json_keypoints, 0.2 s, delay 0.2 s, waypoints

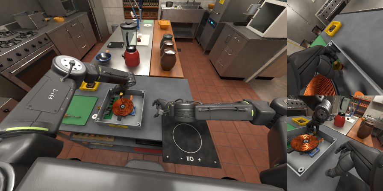R 403 -25 153, -6 43 -90, 99 16 1, 40, tips 12 3 105, 13 75 105, 5 36 62, -8 34 55, -17 33 50. L 570 227 62, 0 0 -100, -13 -99 0, 36, tips 13 -15 104, 20 -64 106, 5 -64 105, -8 -34 55, -18 -33 50. Base. Head 6 51. Camera 130 8 624, 62 6 -78, 10 -99 0
{"right": {"points": [410.4, -76.2, 261.2, 373.1, -29.3, 152.9, 432.5, -19.9, 153.3], "thumb": [12.2, 3.0, 104.6], "index": [12.8, 75.2, 105.5], "middle": [5.5, 36.3, 62.4], "ring": [-8.1, 33.6, 55.5], "little": [-17.5, 32.8, 50.2]}, "left": {"points": [570.1, 226.9, 182.3, 566.4, 198.6, 62.4, 573.7, 254.5, 62.2], "thumb": [12.8, -15.0, 104.1], "index": [19.7, -63.9, 105.6], "middle": [5.0, -64.1, 105.4], "ring": [-8.4, -33.9, 55.5], "little": [-18.2, -33.0, 50.3]}, "base": [0.0, 0.0, 0.000], "head": [0.100, 0.899]}

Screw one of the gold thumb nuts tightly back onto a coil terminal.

{"right": {"points": [410.9, -76.8, 260.8, 373.7, -29.6, 152.7, 432.8, -20.4, 152.9], "thumb": [12.4, 3.6, 104.2], "index": [12.8, 75.4, 105.5], "middle": [5.5, 36.3, 61.9], "ring": [-7.6, 33.6, 55.4], "little": [-17.6, 32.8, 50.3]}, "left": {"points": [570.4, 226.1, 182.4, 566.7, 199.4, 62.5, 573.7, 252.3, 62.3], "thumb": [12.8, -17.0, 105.0], "index": [19.7, -59.9, 105.6], "middle": [5.0, -61.1, 105.4], "ring": [-8.4, -33.5, 54.0], "little": [-18.1, -33.0, 50.3]}, "base": [0.0, 0.3, 0.000]}
